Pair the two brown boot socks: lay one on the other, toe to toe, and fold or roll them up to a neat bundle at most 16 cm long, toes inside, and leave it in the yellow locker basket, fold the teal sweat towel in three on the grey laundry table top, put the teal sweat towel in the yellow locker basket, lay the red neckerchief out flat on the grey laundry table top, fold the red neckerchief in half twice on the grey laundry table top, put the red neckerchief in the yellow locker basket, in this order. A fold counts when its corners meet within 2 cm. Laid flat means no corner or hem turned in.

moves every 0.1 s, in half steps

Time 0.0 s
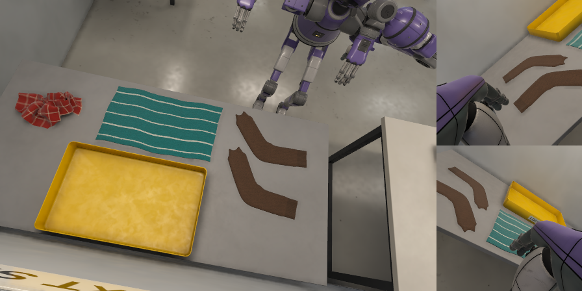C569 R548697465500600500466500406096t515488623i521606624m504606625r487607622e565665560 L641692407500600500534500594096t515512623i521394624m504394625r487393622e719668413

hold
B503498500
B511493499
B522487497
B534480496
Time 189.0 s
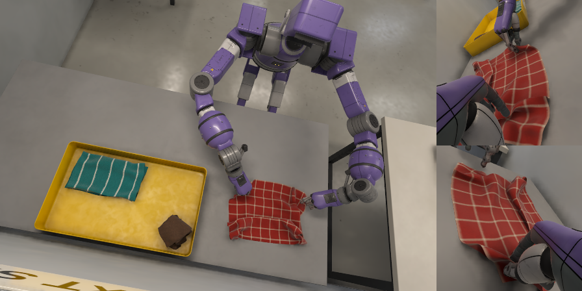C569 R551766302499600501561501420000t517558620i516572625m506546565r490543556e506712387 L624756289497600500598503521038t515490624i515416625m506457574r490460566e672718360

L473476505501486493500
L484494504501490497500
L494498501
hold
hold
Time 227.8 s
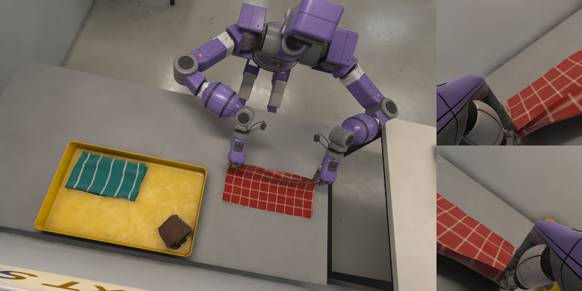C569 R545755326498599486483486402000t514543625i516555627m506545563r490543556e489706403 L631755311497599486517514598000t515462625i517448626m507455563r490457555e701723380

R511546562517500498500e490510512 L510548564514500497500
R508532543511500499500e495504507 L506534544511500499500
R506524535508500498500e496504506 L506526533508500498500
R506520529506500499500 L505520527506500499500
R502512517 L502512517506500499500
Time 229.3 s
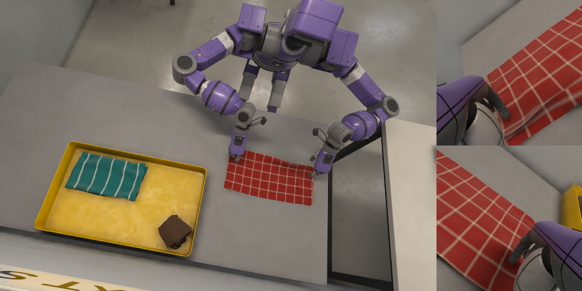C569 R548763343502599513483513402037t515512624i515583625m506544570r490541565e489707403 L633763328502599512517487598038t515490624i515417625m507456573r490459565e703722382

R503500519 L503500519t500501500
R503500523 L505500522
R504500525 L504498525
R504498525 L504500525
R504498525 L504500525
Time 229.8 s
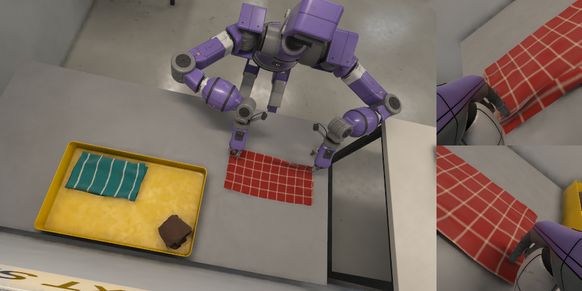C569 R549763348502599514483514402040t515509624i515584625m506544574r490540566e487707405 L634763333502599513517487598040t515491624i515416625m507456574r490460566e705721385

R504500525e495492507 L505500524
R505500524 L505498524
R505498522 L504498525
R504494521 L504496521
R502476513 L502476513
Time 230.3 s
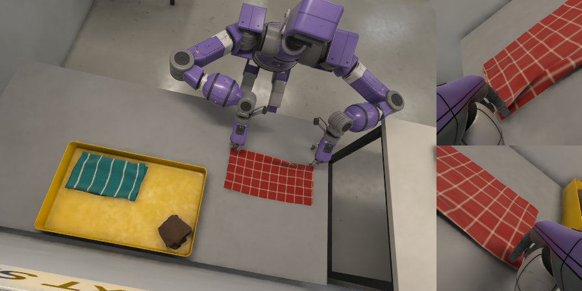C569 R550762355502599514483514402040t515509624i515584625m506544574r490540566e486706407 L636762340502599513517487598040t515491624i515416625m507456574r490460566e708720388

R501454502500498500500 L498454501500502500500e501480493
R508436489498486501500 L486432482498514501500
R519428479496472500500 L474422466496528500500
R527446469493456499500 L459436447494544501500
R531468460490446498500e504488496 L450454431493556504500
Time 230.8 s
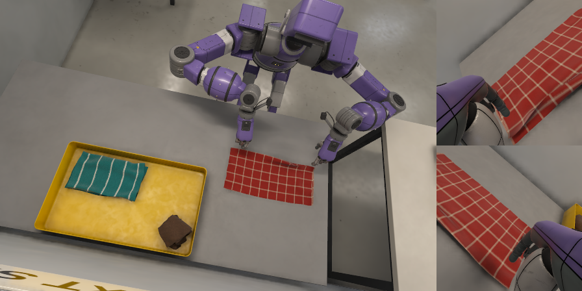C569 R554747351500599511502511401040t515509624i515584625m506544574r490540566e486700407 L631746334504599509535490593040t515491624i515416625m507456574r490460566e704716382

R534484456490442498500 L444468425492560506500
R536484455489440496500 L444470425490560507500
R536488457491440496500 L445476427490560507500
R540488460493438495500 L441480429490560507500
R551498468496438496500 L434496440494560505500
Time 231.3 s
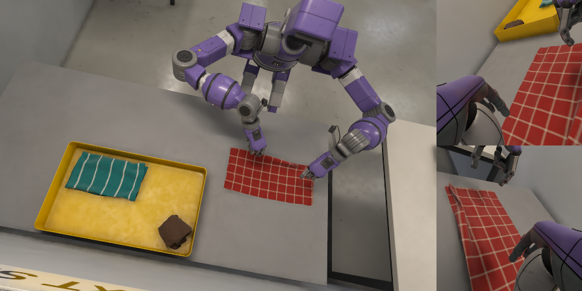C569 R563743340499600502554503416040t515509624i515584625m506544574r490540566e490701402 L615739314501600501579498561040t515491624i515416625m507456574r490460566e689717369

R563506475496440496500 L426512450497562504500
R571512480496440497500 L420524457498562501500
R571514482499438498500e554516448 L419528460497562499500
R565514483500442500500 L425526462497556499500
R566512484500444500500 L426524464498554501500
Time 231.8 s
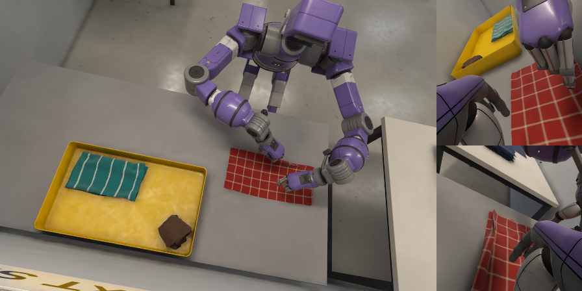C569 R579746334500600501588500453040t515509624i515584625m506544574r490540566e503705389 L597743303500600500599500514040t515491624i515416625m507456574r490460566e661717357

R555510488499454498500 L437518469498546501500
R540508491497466499500 L455516478497534499500
R524506495498480501500 L474508489497520499500
R508500498500492500500 L493504495
hold
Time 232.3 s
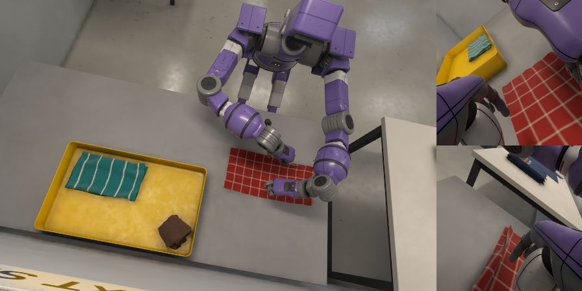C569 R591748332500600501599500483040t515509624i515584625m506544574r490540566e513708383 L584747298499600500598500482040t515491624i515416625m507456574r490460566e639710354

R500500500
R500502500
R498514501 L500514500
R498528501498502501500 L499530503501500497500
R497550499e494520505 L498552505
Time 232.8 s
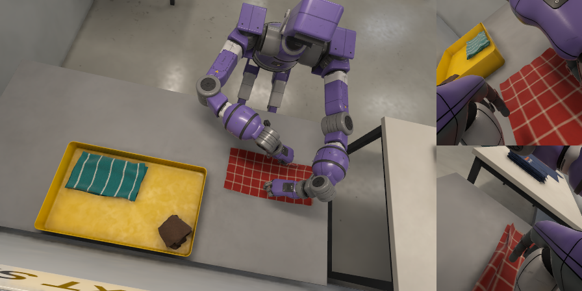C569 R590751332500600500599500483040t515509624i515584625m506544574r490540566e513710383 L584750298500600500598500483040t515491624i515416625m507456574r490460566e639712354

R496566500499502503500e496524504 L497568508
R496568500499502503500e497528504 L498568505499500498500
R498552501e499524503 L499552503
R500536500 L499536503
R500524500 L501524502
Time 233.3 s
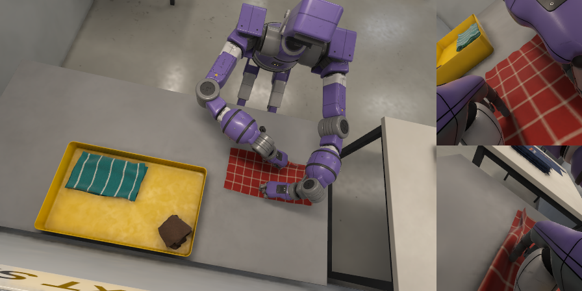C569 R590766332499600500598501482040t515509624i515584625m506544574r490540566e512716384 L584766299502600500598498482040t515491624i515415625m507456574r490460566e640720355

L500512500
R498508501i500500501
hold
hold
Ri500501501
L501508497i499500501
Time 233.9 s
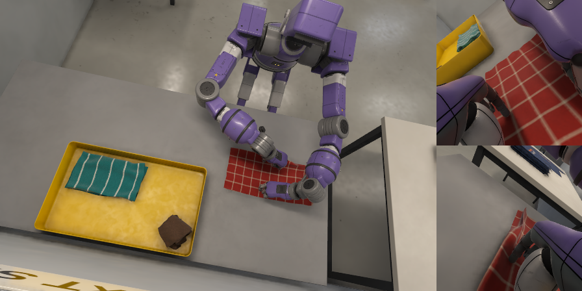C569 R590766332500600499598500482040t515509624i515584626m506544574r490540566e512717384 L584766299501600499598499482040t515491624i515416625m507456574r490460566e640721356

hold
Ri500501500 L502510499
L502512499502500499500
Li500499500
hold
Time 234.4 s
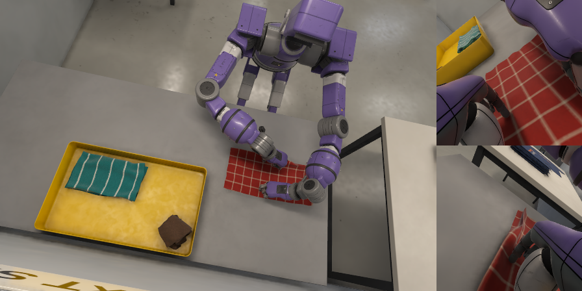C569 R590766332500600499598500482040t515509624i515584626m506544574r490540566e512717384 L584766299500600500598500482040t515491624i514416626m507456574r490460566e640721356

Ri500502500
Li501499500
Rt500502500i500500499 Lt501498500i501501500
Rt500505501i500496500 Lt500495500i500505500
Rt500505500i500495500
R500510500i500494500
Rt500504500 Lt500496500i500505500
Rt500504500i500495500
Ri500495500 Lt501496500i501505500
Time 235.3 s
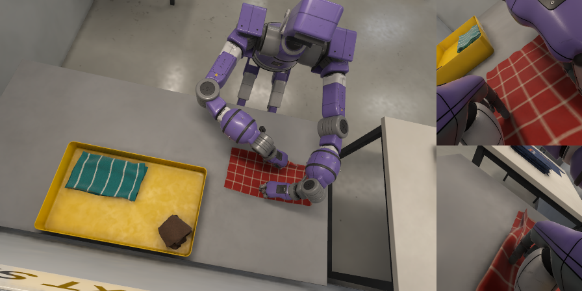C569 R590766332500600499598500482034t515513624i514580625m506544574r490540566e512717384 L583766299500600500598500482035t514487624i514418625m507456574r490460566e640721356

Ri501495500 Lt501496500i501505500
Rt501504500i501495500 Li501505500
Rt501504500i501495500 Lt500496500i500505500
Rt500504500 Lt500496500i500505500
Rt500504500i500496500 Lt500496500
Rt500504500i500496500 Lt501496500i501505500
Rt500504500i500496500 Lt501496500i501505500
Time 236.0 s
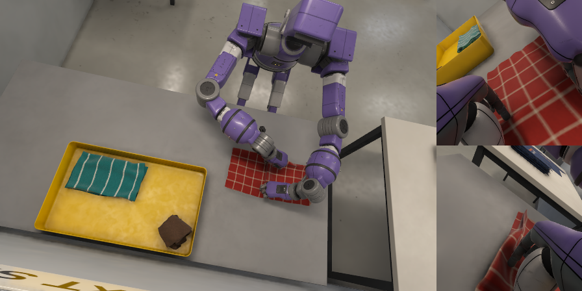C569 R590766332499600499598500482026t515518624i515575625m506544574r490540566e512717384 L583766299500600500598500482027t515482624i514423625m507456574r490460566e640721356

Rt500505500i500496500 Li501505500
Ri500496500 Lt500496500i500505500
Rt500505500i500496500 Lt500496500i500505500
Rt501505500i501496500 Lt500496500i500505500
Ri501496500 Lt500496500i500505500
Rt500505500i500496500 Lt501496500i501505500
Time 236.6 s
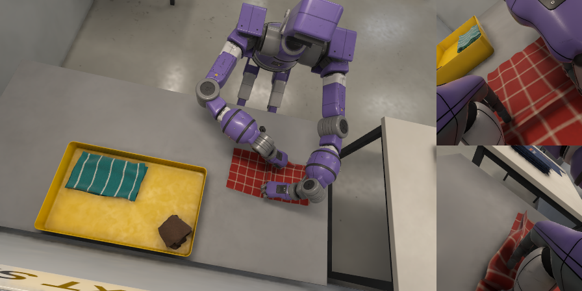C569 R590766332499600499598501482019t515523625i515571625m506544574r490540566e512717384 L583766299500600500598500482020t515477624i514428625m507456574r490460566e640721356

Rt500505500i500496500 Lt501495500i501506500
Rt500505500i500496500
Rt500506500i500496500 Lt500495500i500505500
Ri500496500 Lt500495500i500505500
Rt500506500i500495500 Lt500495500i500505500
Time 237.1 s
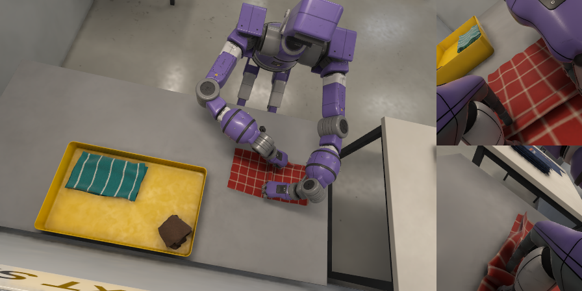C569 R590766332499600499598501482011t514529625i515567625m506544574r490540566e512717384 L583766299500600500598500482012t515472625i515433626m507456574r490460566e640721356

Rt501506500 L504510498t500495500i500506500
R497510499t501506499i501495500 L504512498t500495500i501506500
Rt501507499i501494500 Lt500495500i501507500
Rt501507499 L504512498t500495500i501507500
Ri500493500 Lt500494499i500502499
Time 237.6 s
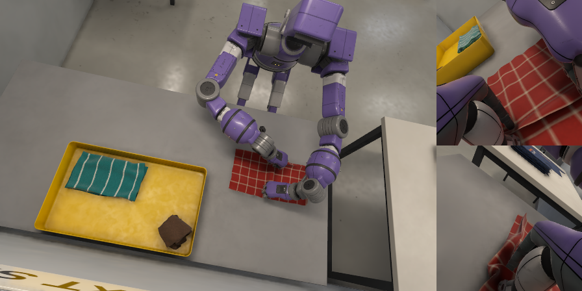C569 R590766332499600499598500482002t515536624i515562626m506544574r490540566e512717384 L583766299500600500598500482002t515465625i515440626m507456574r490460566e640721356

Rt500504500i500498499 Lt500494499
Rt500504500i500499499 Lt500495500
Rt500505500
Rt500506500 Lt500496500i500499500
Rt500503499i500498499 Lt500494499
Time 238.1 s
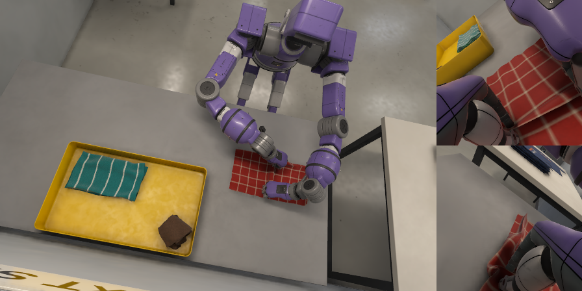C569 R589766332499600499598501482000t515541625i515561625m506544575r490540566e512717384 L584766299500600500598500482000t515460625i515438625m507456574r490460566e640721356

Rt501511496i502488497m500500498r500500499 Lt500493499
Rt502519492i503481493m500500497r500500497 Lt500495499i500501500
Rt503522490i504478491m500500497 Lt501489496i501510497m500500499r500500499
Rt503522490m500500497r500500497 Lt502481491i503519493m500500497r500500497
Rm500500497r500500497 Lt503477489i504522491
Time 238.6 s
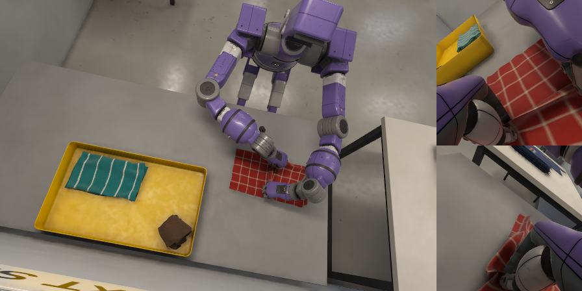C569 R589766332499600499598501482000t516543624i517557625m506544571r490540563e512717384 L584766299500600500598499482000t515455624i516440624m507456573r490460564e640721356

Rm500500497 Lt503479490m500500497r500500497
Rm500500497r500500497 Lm500500497r500500497
Rm500500497 L502510499m500500497
Rm500500497r500501497 Lm500500497r500500497
Rm500500497 Lm500500497
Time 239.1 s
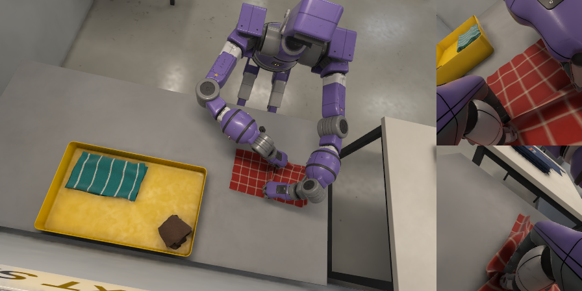C569 R590766332499600499598501482000t516543624i517557625m506544566r490541558e512717384 L584766299500600500598500482000t515455624i516441624m507456567r490460559e640721356

Rm500500497r500501498 Lm500500497r500499497
Rr500501499 Lm500500497
R499502498t502521490 Lm500500497
R500504500502500499500t501512495i501487495m500500501r500500502 Lm500499498r500499499
R501506502503500496500t500493499i500503499m500500504r500499505
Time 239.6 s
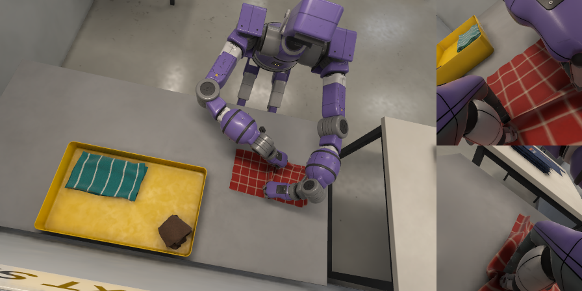C569 R590766332499600500598501482000t515543624i516557625m507544564r490542558e512717384 L584766299500600500598500482000t515455624i516441624m507455563r490458557e640721356

Rt500480501i499514501m500500507r500498508 Lr500499499
R501504502t500478501i499516501m500499505r500498507 Lr499499499
R503500501t500478501m500500503r500500505
R502498499t500483500i499508500m500500502r500500502
R504496498t500488500m500500504
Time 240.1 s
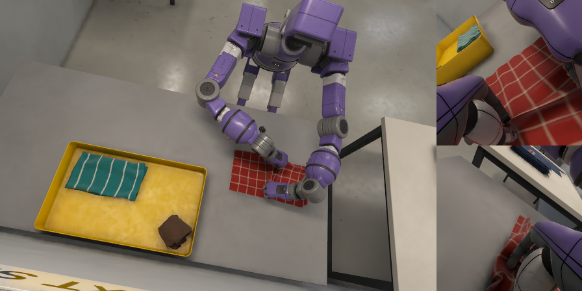C569 R590766332500600500598500482027t515516624i515574625m507544571r490540566e512717384 L584766299500600500598500482000t515455624i516441624m507455563r489457556e640721356

R505494497t500496500i500502500
R506494499t500508500i500497500
R506494499t501519498i501488498m500500499r500500498
R507492496t501525496i502481496m500500497r500500497
R507492496t500498501i500501501m500500501r500500501
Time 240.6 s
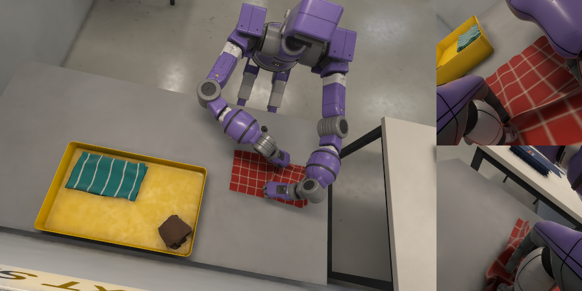C569 R592764332500600500598500482003t516534622i516561623m507544572r490540564e514716383 L584766299500600500598500482000t515455624i516441624m507455563r489457556e640721356

R505494497t499491502i499509502r500500502
R504496498
R504496498
hold
hold
hold
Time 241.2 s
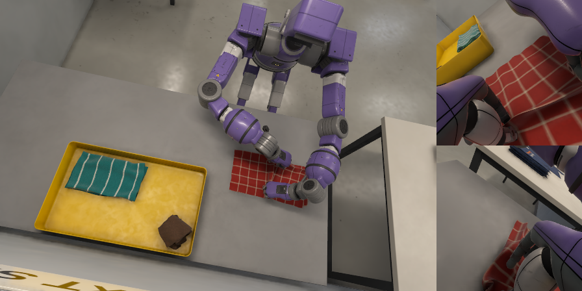C569 R593763332500600500598500482021t515522624i515572625m507544575r490540566e514716383 L584766299500600500598500482000t515455624i516441624m507455563r489457556e640721356

R499510498501500502500
R496520497499498503500
R496522497499498503500
R496518497
hold
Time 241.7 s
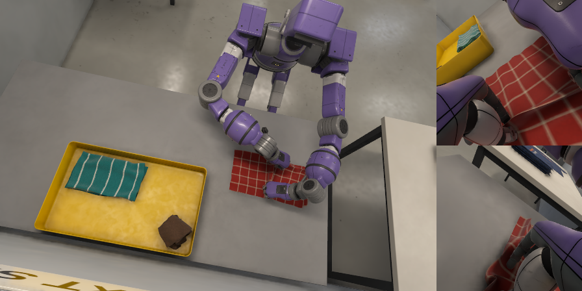C569 R592766331499600500598501482021t515521624i515572625m507544575r490540566e515717383 L584766299500600500598500482000t515455624i516441624m507455563r489457556e640721356

hold
hold
R499510498t501500500
R499510498501502502500
hold
R497512499
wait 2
Rt500505500i499497500
R497510499i500496500
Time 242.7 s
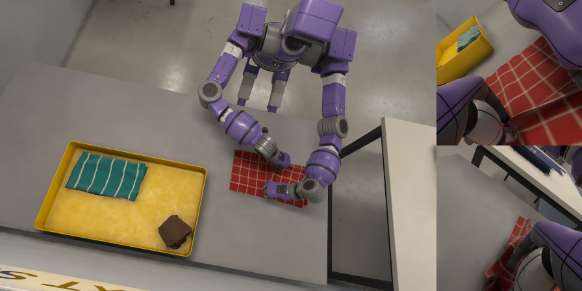C569 R592766331499600500598501482020t515522624i515571625m507544575r490540566e515717383 L584766299500600500598500482000t515455624i516441624m507455563r489457556e640721356

hold
Rt500505500i500496500
R497512499i500496500
Rt500504500i500496500
Rt500505500i500495500
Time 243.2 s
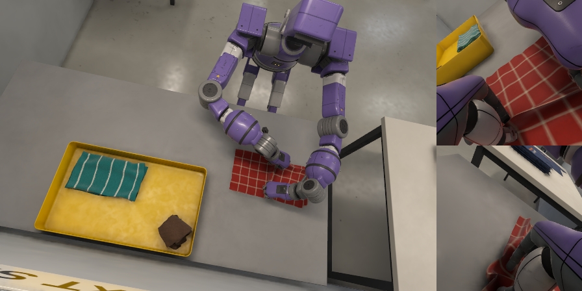C569 R592766331499600500598501482014t515527624i515569625m507544574r490540566e515717383 L584766299500600500598500482000t515455624i516441624m507455563r489457556e640721356

Ri500495500
R497512499t500505500i500494500
Rt500505500i501493500
Rt500505500i501493500
R496512500t500505499i501491499
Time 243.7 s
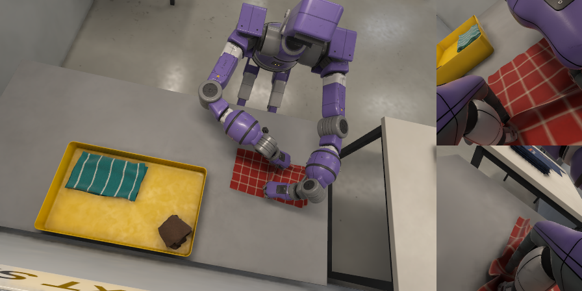C569 R593766331499600500598501482006t514533625i515566626m507544575r490540566e515717383 L584766299500600500598500482000t515455624i516441624m507455563r489457556e640721356

Rt500506500i501490499
Ri501491499
Rt501504500i501493499
Rt501505500i501492499
Rt501506500i501492499
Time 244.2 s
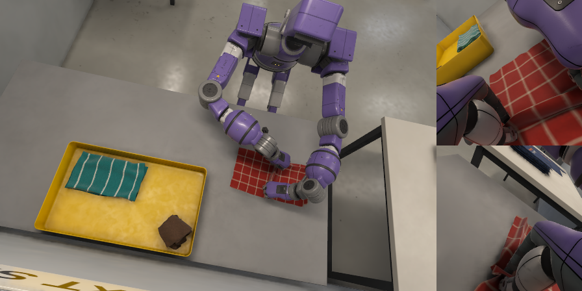C569 R592766331499600500598501482000t514539625i516557627m507544575r490540566e515717383 L584766299500600500598500482000t515455624i516441624m507455563r489457556e640721356

Rt500507500i501492499
Rt501508497i502490497r500500499
Rt502518493i503480493m500500497r500500497
R500512500t504527489i505473488
R498510501t504530487i505473487m500500497r500500497
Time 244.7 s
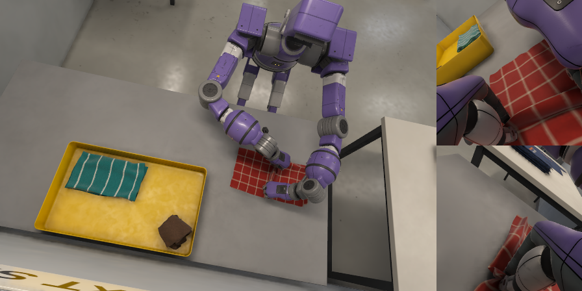C569 R592765331499600500598501482000t514539626i516553626m507544572r490540564e515717383 L584766299500600500598500482000t515455624i516441624m507455563r489457556e640721356

Rm500500497r500500497
Rt504529488m500500497r500500497
R500512500m500500497r500500497
Rm500500497r500500497
Rm500500497
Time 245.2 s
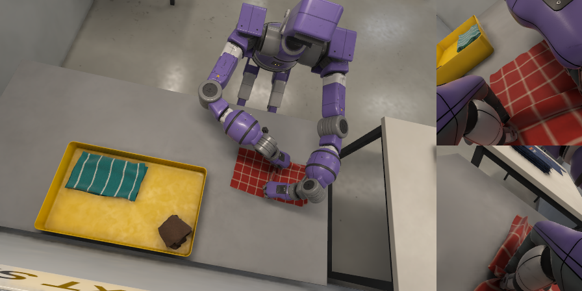C569 R592766331498600500598502482000t514541625i517555627m507544567r490540559e515717383 L584766299500600500598500482000t515455624i516441624m507455563r489457556e640721356

Rm500500497r500501498
Rm500500497r500501498
R500500500 L502498499
R500478500m500501498r500501499 L502478499
R502446504 L504442503
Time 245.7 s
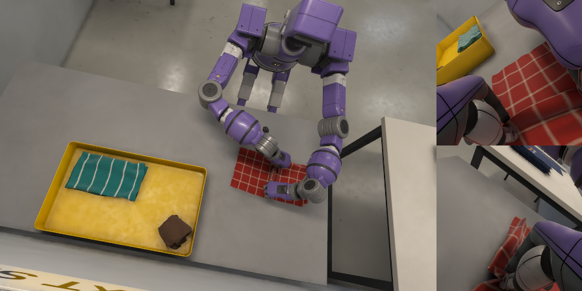C569 R592762331498600501598502482000t514541625i517555627m507544563r490542556e515716382 L584763299501600500598499482000t515455624i516441624m507455563r489457556e640720355

R505410511499500498500r499502499 L507406510
R515396521501498497500e498446496 L517392520
R528394533e503440496 L531394531
R539404545e507444496 L544404543
R546410555e512448496 L554410553
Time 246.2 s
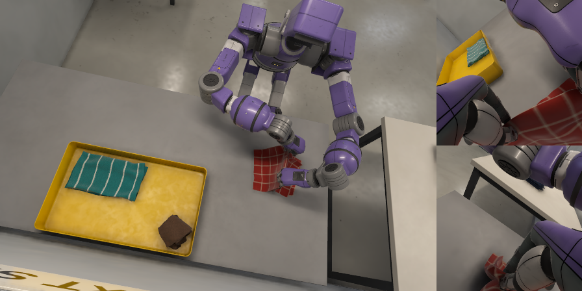C569 R599736339499600500598501482000t514541625i517555627m507545563r489543556e515703382 L591736307501600499598499482000t515455624i516441624m507455563r489457556e652713355

R555416555e523450493 L564416555
R565424548e538452487 L572424549
R581438535e556454483 L587436534e569480517
R595456515e577462479 L599456515e564478519
R592474500499498498500e580472482 L593472498e553480520
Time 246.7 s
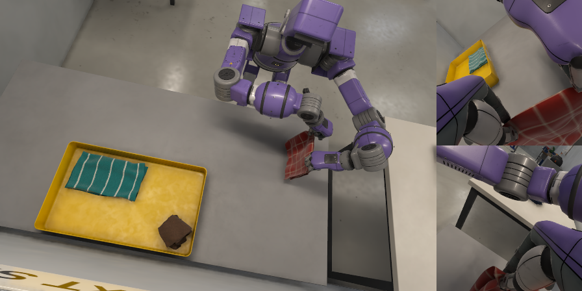C569 R619719348499600501598501483000t514541625i517555627m507545563r489543556e527690378 L614719316501600499598499482000t515455624i516441624m507455563r489457556e671708358

R573492494 L574490492e533492512
R545496491 L546494493
R518498495 L518498495
hold
L500500500
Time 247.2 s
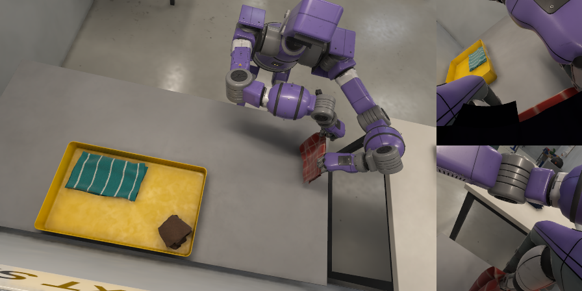C569 R628718347500600500599500483000t514541625i517555627m507545563r489543556e538688376 L622718314501600500598499482000t515455624i516441624m507455563r489457556e676707360

hold
hold
R487508502 L487508502
R471518504 L471520506501498502500
R444528508 L445532510
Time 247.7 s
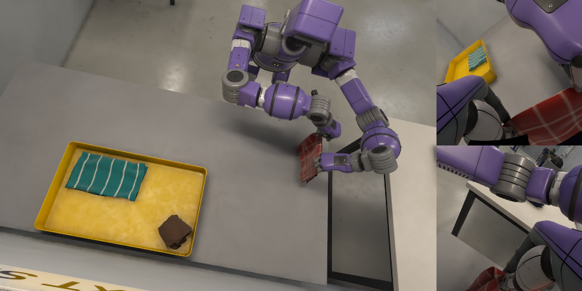C569 R625720348500600500599500483000t514541625i517555627m507545563r489543556e534690376 L619720315501600500599500483000t515455624i516441624m507455563r489457556e675709360

R420534514 L420536514
R403538516e404530528 L403538517498500501500
R396538517e404524537 L397538518
R397540518 L397540518
R397544518 L396544517
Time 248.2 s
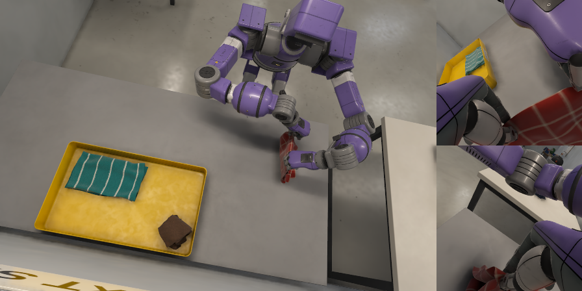C569 R598731352500600500599500483000t514541625i517555627m507545563r489543556e511697384 L592731320500600500599500483000t515455624i516441624m507455563r489457556e665715357

R401554517 L401554517
R407558516 L407558516
R412562516 L412562516
R412562516e438530563 L412564516e445522498
R410564517 L409566515
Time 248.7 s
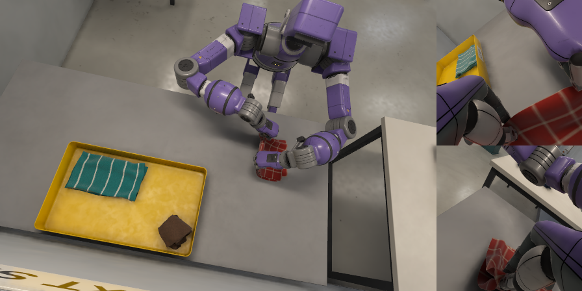C569 R573747357500600500599500483000t514541625i517555627m507545563r489543556e492708400 L567748324500600500599500483000t515455624i516441624m507455563r489457556e649722356

R410564517 L411562514
R415560514 L415558514
R423552512500502500500 L424552514
R440538510 L440540510
R461526506 L461526506
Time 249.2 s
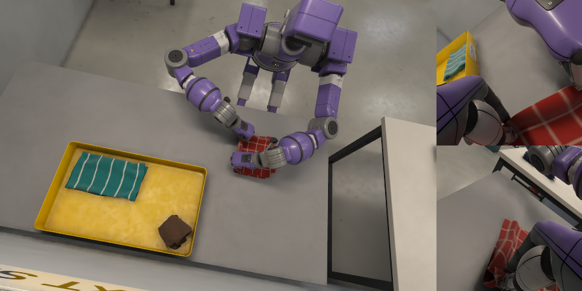C569 R553761360501600500598499482000t514541625i517555627m507545563r489543556e481715416 L548761327500600500599500483000t515455624i516441624m507455563r489457556e633727358

R471520504 L469520505
R473516505 L473516505
R481510503 L481510503
L494504501
R500502500
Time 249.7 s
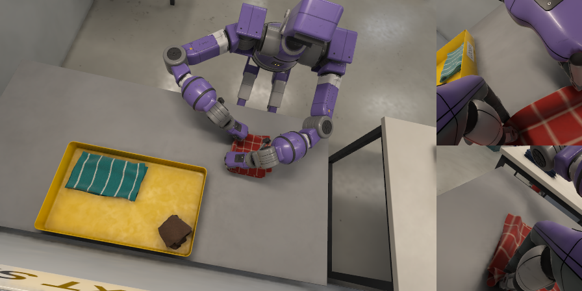C569 R549764361500600500598500482000t514541625i517555627m507545563r489543556e479716420 L543764328500600500599500483000t515455624i516441624m507455563r489457556e628727359

hold
hold
hold
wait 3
R500494500501500506500e501488493 L498496501502500504500
R498490501502500513500t503519492i503479491m500500502r501499502e503482487 L497492499503500510500t502487494i502514495m499501501r501500502
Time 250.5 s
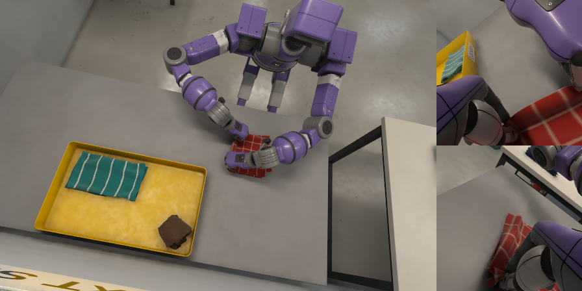C569 R548763361497600500598503482000t514541625i517555627m507545563r489543556e480715420 L543763328498600500599502483000t515455624i516441624m507455563r489457556e628728359

R496492500503500514500t502497498i500502499m500499506r501498506 L497492499502500513500t500508500i500498500m499502504r501501505
R494498501502500513500t501478500i498519500m500498508 L496496500502500513500t500523501i499484501m500503508r501504507
R492500502502500513500t501477500i498523499m500500506r500498507 L490500503502500513500t500529501i499480501m500500509r500503507
R487500502504500512500t499477500i498521499m499500506r500499505 L487502502504500512500m500499506r500501505
R485498501t499489499i499509499m500500502r500499504 L486500503502500508500m500499504r500499503
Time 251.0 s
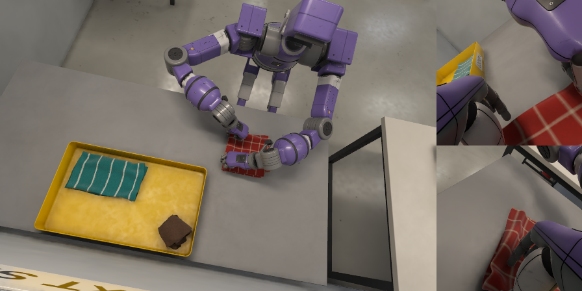C569 R546762361486599503597514482029t515517625i515578625m506543573r490540565e481713417 L540762328487599503598513483029t515483625i515422625m506457573r490460565e630731360

R482500505t500496500i500502500m500500502r500500502 L482500505i500499500
R480500505m500500501 L478498505t500501500m500500501
R478500505 L477498503
R477498503 L478500505
R477498503 L478500505
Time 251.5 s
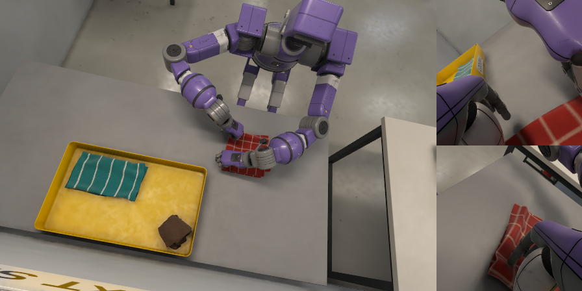C569 R540762362486599503597514482031t515515625i515579626m506543574r490540566e479712420 L534762330486599503598514483031t515485624i515422625m506457574r490460566e625730361

R477498503 L477498503
R478500505 L477498503e480486501
R479500504 L479500504e484484499
R481496503 L482496505e488484499
R489476501 L489476501e495474494
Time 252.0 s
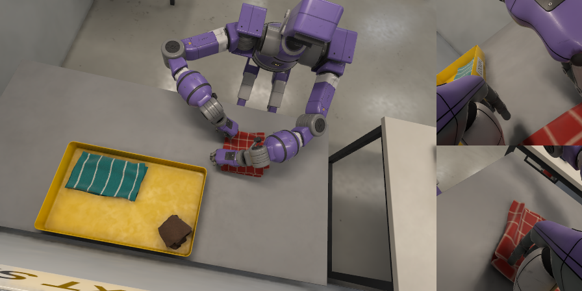C569 R535761364486599503597514482031t515515625i515579626m506543574r490540566e477712424 L529761331486599503598514483031t515485624i515422625m506457574r490460566e620727361

R497454499 L502454499e509462487
R505434497499510498500 L526434498499494498500e536456477
R509428495498522496500 L552426496499486494500e562460476
R512448492498534492500 L585444495500480491500e588476478
R515470490497544490500 L609466494502476490500e606494484
